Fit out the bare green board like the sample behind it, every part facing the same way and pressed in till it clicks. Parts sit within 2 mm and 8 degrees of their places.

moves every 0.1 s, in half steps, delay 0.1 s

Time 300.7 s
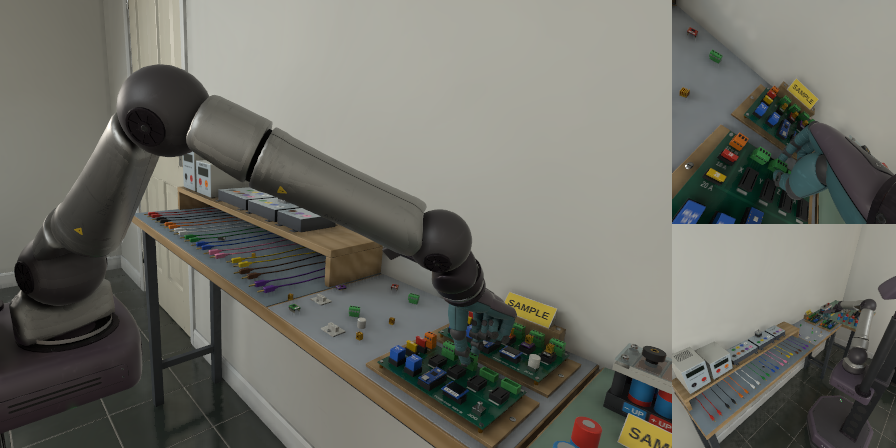C514 R557583391507600499577495563005t514533624i516561626m507545563r489543556l478542550e453499369

Ri500501500m500499504r500498503l500499503
Rt501499500r501497504
Rm500499508r500498506l501498506
Rr500500504l501499503
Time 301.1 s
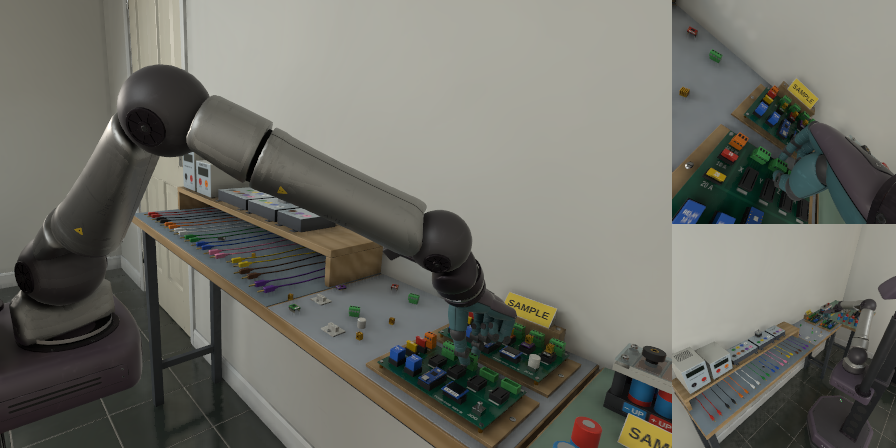C514 R557583391507600499577495563006t515532624i516562626m507544566r490540559l478541553e453499369

Rt500499501r500500503
Rm500500502r500500502l500500502
Rm500500502r500500502
R498494502t500498500i499502499m499500502r500500502
R497474508t500497500r500500502l501500502
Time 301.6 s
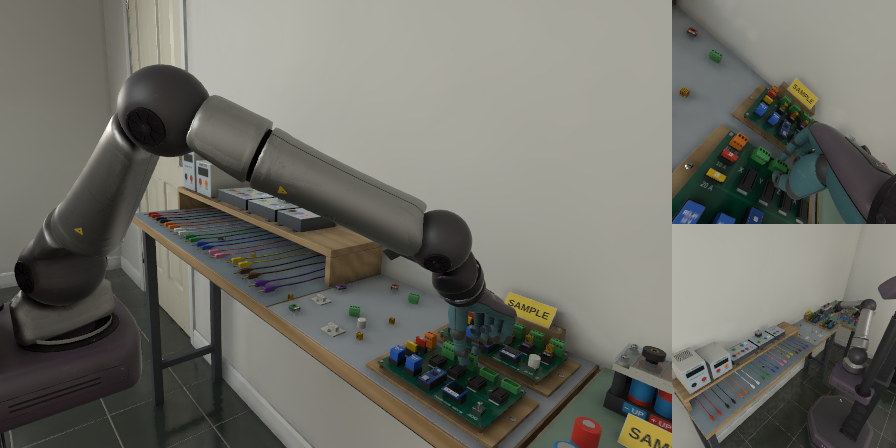C514 R557583391507600499577495563006t515532625i516562626m507543573r490540564l478540558e453499369

R498452522500498500500m500500501
R496450562500490500500t501499500
R496462602502482502500
R495480632502476502500t500501500
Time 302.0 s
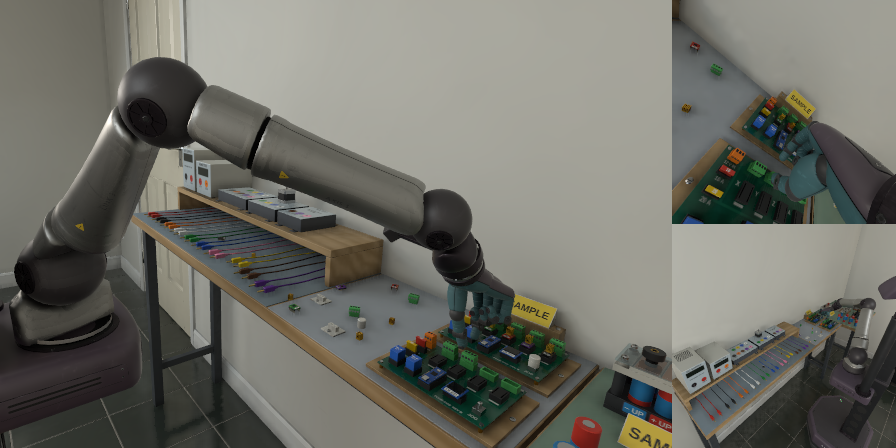C514 R557576397507600499575495566010t515529625i515564625m506543574r490540566l479540559e452496372

R496492644502474502500
R496498648504474502500l500499500
R496498646504476502500
R494498642504476502500
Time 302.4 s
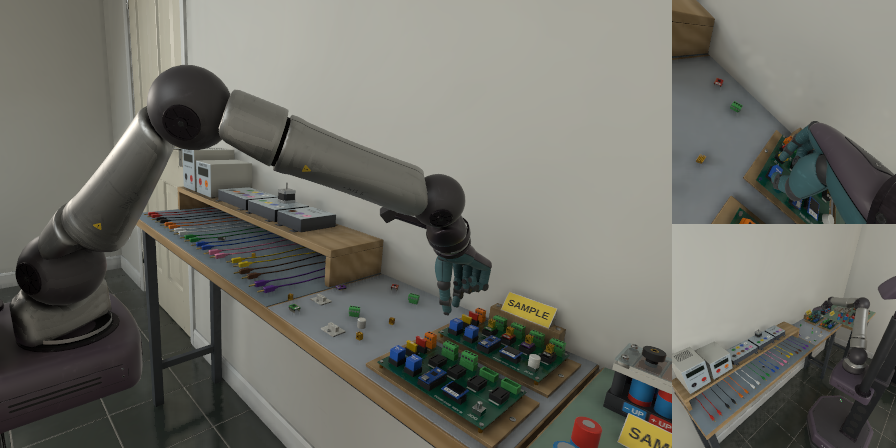C514 R557575423505600502564496576009t515530625i515564625m507543574r490540566l479539559e456497380

R491500636504478502500
R478510618504484502500
R468516597502490500500
R463522571
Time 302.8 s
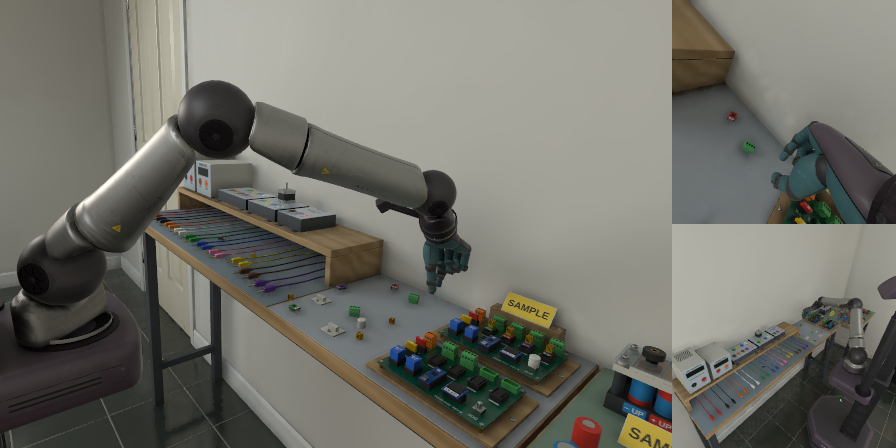C514 R555576446503600504555495584009t515530625i515564625m507543574r490540566l479539559e462500388

R463522551
R473522530
R484516517
R493510505
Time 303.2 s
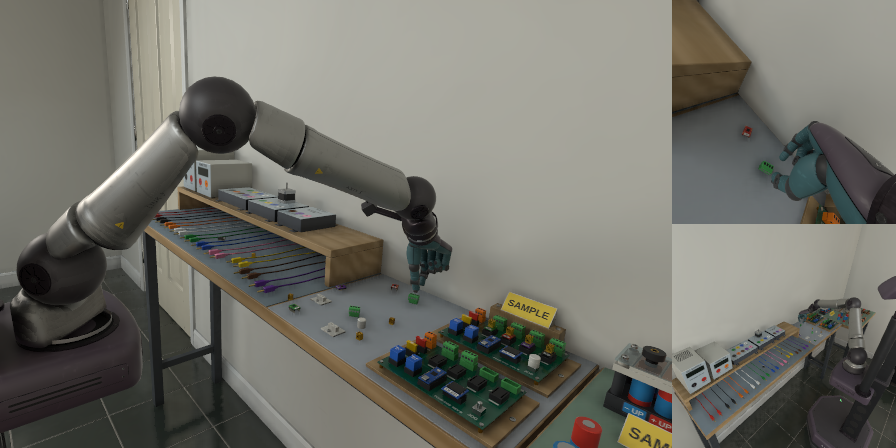C514 R550580454503600504554495584009t515530625i515564625m507543574r490540566l479539559e461499392

hold
hold
hold
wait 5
R494510501
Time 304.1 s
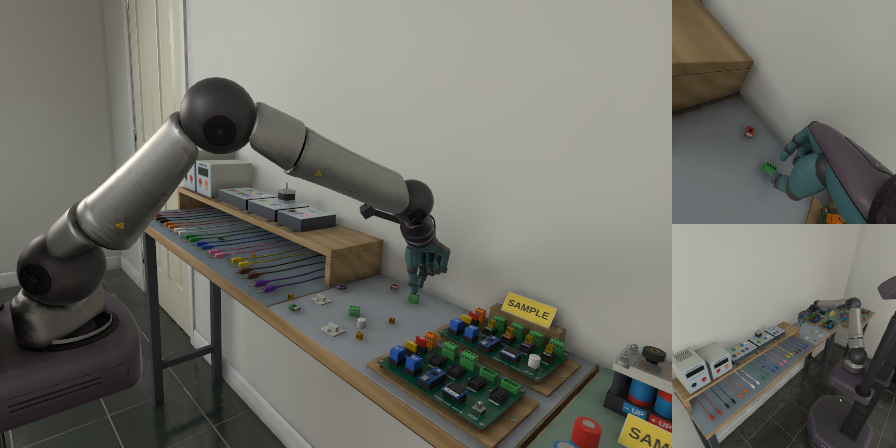C514 R549581455503600504554495584009t515530625i515564625m507543574r490540566l479539559e461499392

R492520503502498500500
R492524503
R494522501
R496518502
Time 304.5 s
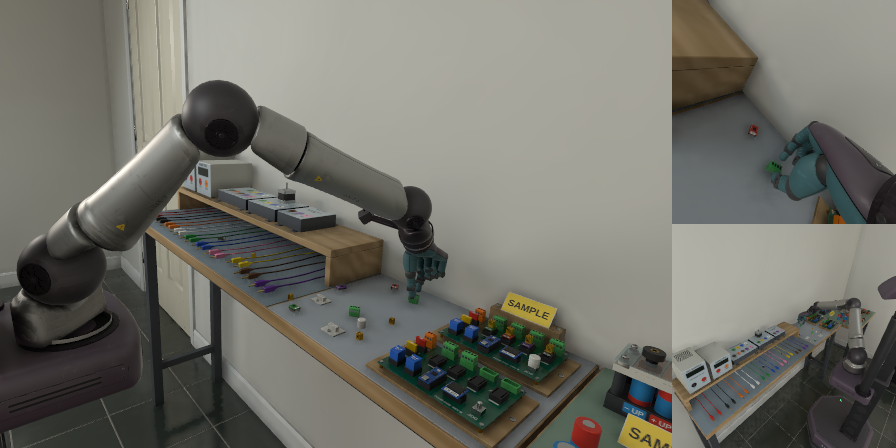C514 R548584455503600505553494585009t515530625i515564625m507543574r490540566l479539559e462500391

R496514502
hold
R498502500
hold
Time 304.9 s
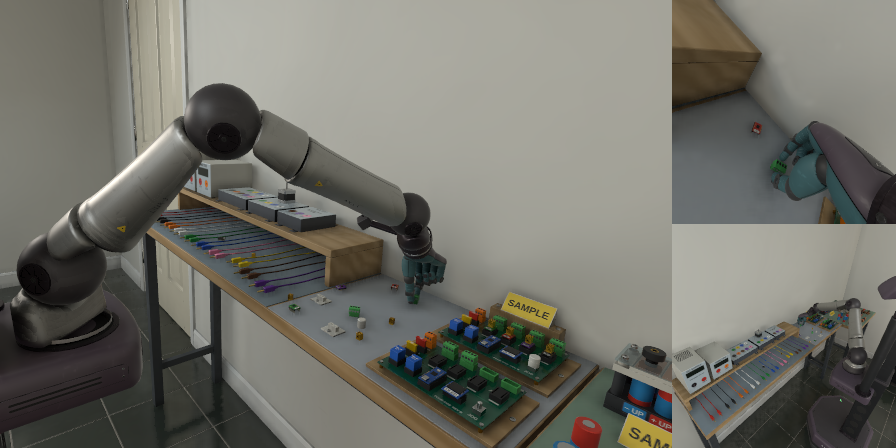C514 R548587456503600505553494585009t515530625i515564625m507543574r490540566l479539559e463501391

Rt500506500i500497501
hold
Rt500506500i500495500
Rt500505500i501493500
Rt500501499i500497499
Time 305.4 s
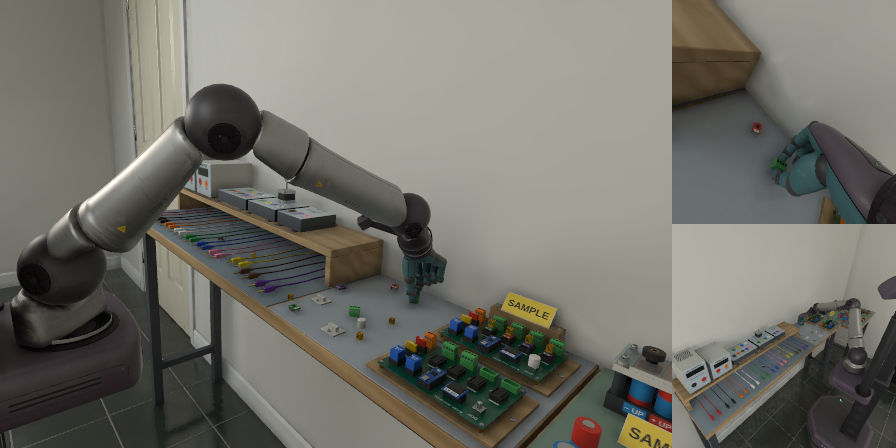C514 R548587455503600505553494585002t515535625i515561626m507543574r490540566l479539559e463501391

Rt501511496i502488496m500500499r500500499l500501499
Rt503522491i504479491m500500497r500500497l501500498
Rt503529487i505474487l501500497
Rm500500497r500500497l501501497
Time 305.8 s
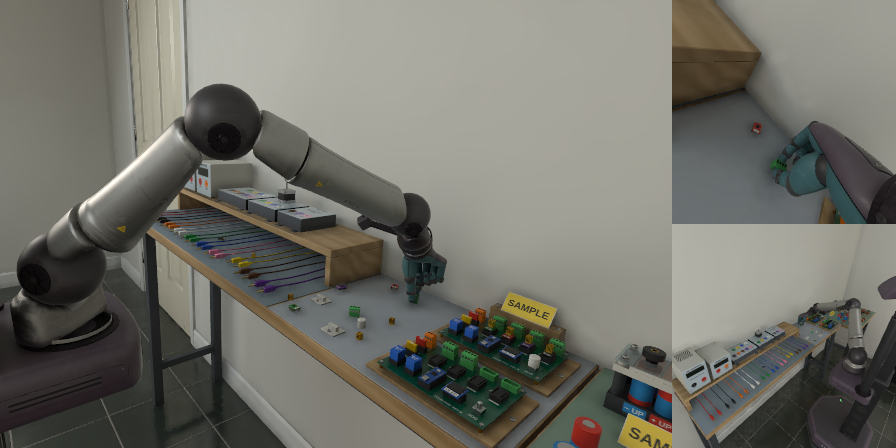C514 R548587455503600505553494585000t515536624i516559626m507543573r490540565l479539558e463501391

Ri504474488m500500497r500500497l501500497
Rt504528488m500500497r500500497l500500498
Rm500500497r500500497l500500498
hold
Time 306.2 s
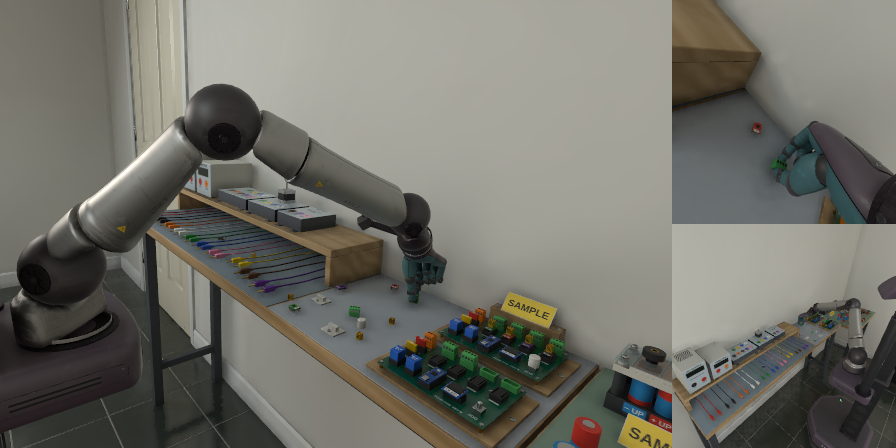C514 R548587455503600505553494585000t514537624i517558625m507543569r490540561l479539555e463501391

Rt505527488i505473487m500500497r500501497l500501498
R499486492
R502462476500502498500i505473487m500500497l500501498
R509438447500506498500
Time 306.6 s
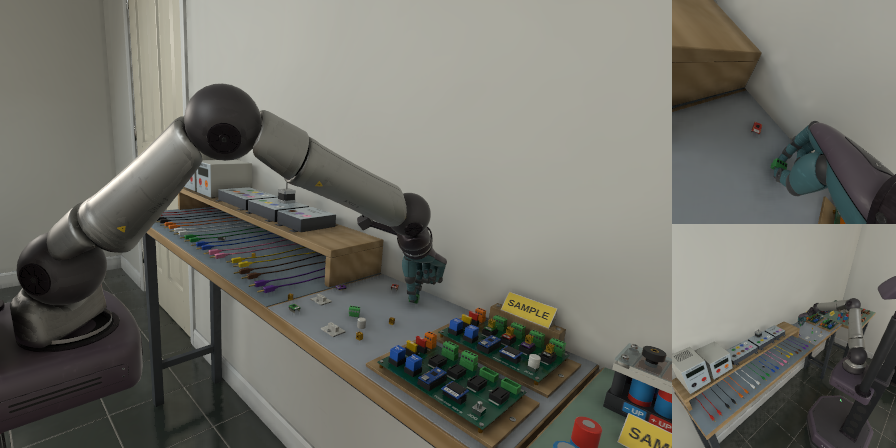C514 R548586455503600505553494585000t515537624i516559625m507544566r490541558l479540552e463501391

R517424411500512500500m500501498r500501499l500501499
R522432380500516502500
R526452360500520502500
R529474350500520500500r499501499
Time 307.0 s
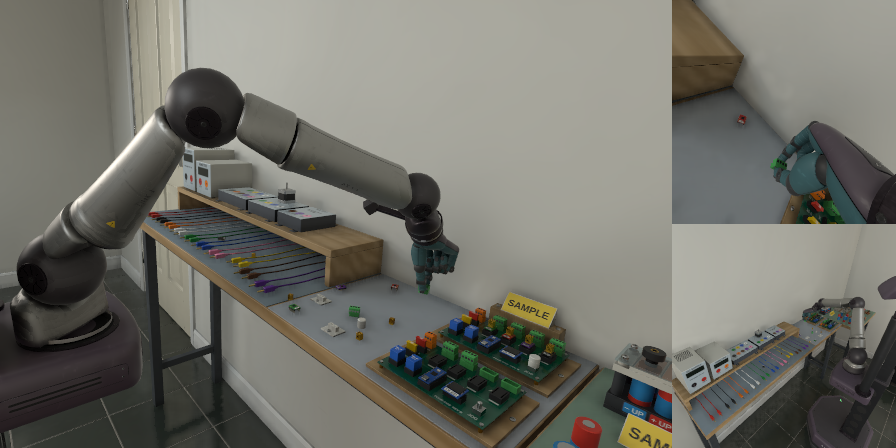C514 R551575442503600505558494581000t515537624i516559625m507544563r490542557l478541551e458497386

R531490346500522500500
R531496344500522500500
R529498346498522502500
R526504358498520502500
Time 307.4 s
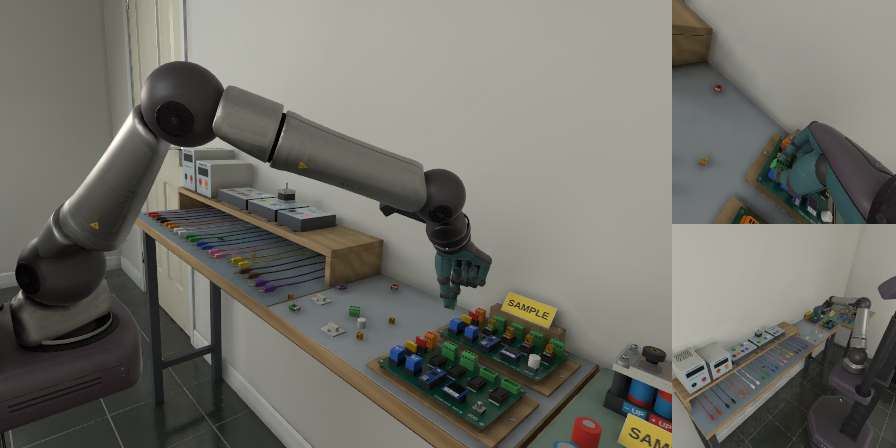C514 R557572415504600505568494573000t515537624i516559625m507545563r490542556l478542551e455497377

R522508374498516500500
R518518395500514500500
R514528421500510500500
R509532447500508500500
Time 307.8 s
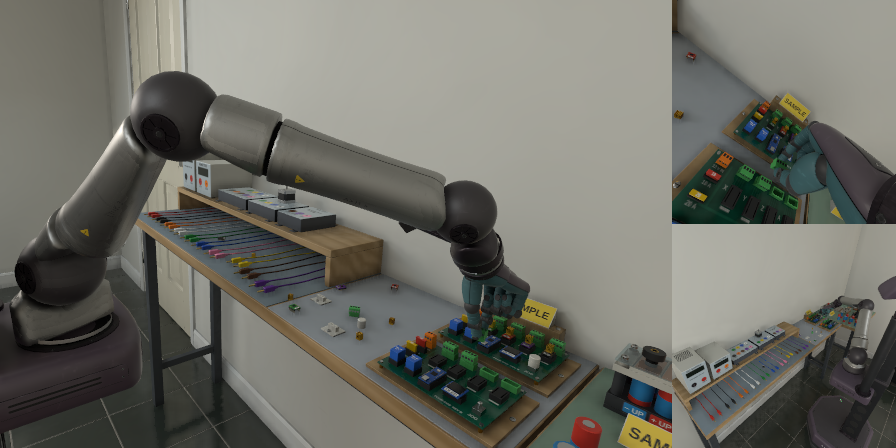C514 R561574392503600504576495565000t515537624i516559625m507545563r490542556l478542551e456500370

R505528470
R501518486
R498508496
hold
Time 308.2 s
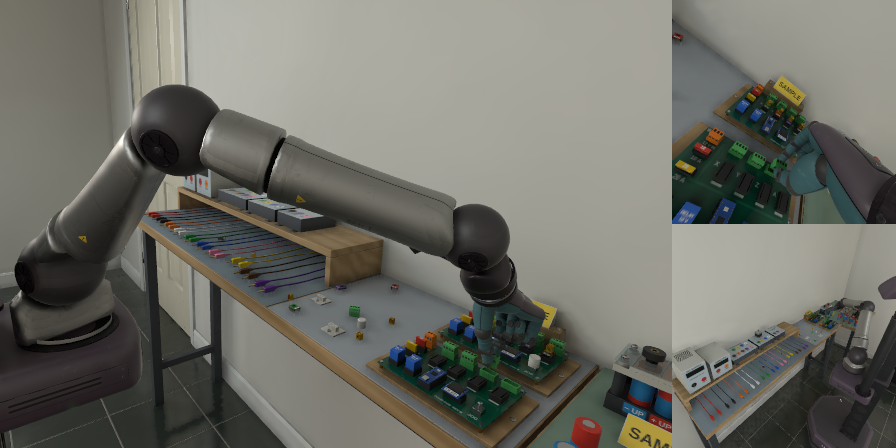C514 R563579385503600504578495563000t515537624i516559625m507545563r490542556l478542551e457504367

hold
hold
Rt506527488r500501500
hold
hold
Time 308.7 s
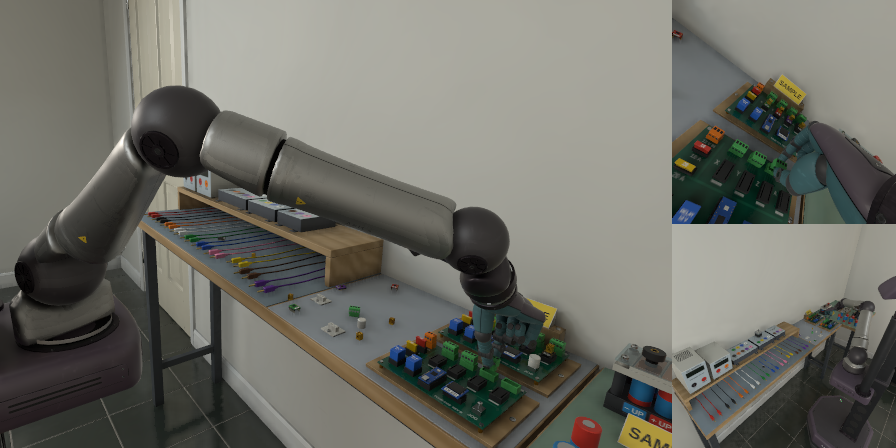C514 R563579385503600504578495563000t515537624i516559625m507545563r490543556l478542551e457504367

hold
hold
R496498500500504498500
R496500500500506496500
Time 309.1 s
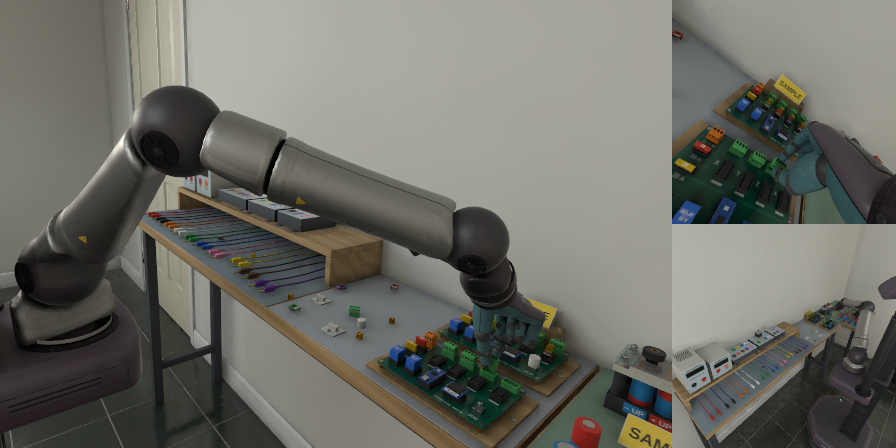C514 R563579385503600504578495563000t517537624i516559625m507545563r490543556l478542551e457504367

R494500497499508494500
R494500497499508494500
R496500500501506494500t502527488
R498502500
